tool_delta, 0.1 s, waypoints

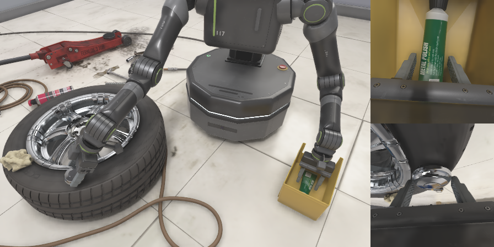R -387 626 450, -60 78 -18, 38 8 -92, 69. L 455 849 533, -17 95 -25, -82 0 57, 58. Camera 868, -3 68 73, 100 4 0

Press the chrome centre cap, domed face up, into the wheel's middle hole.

R492496490500500499489 L504500486500500500500
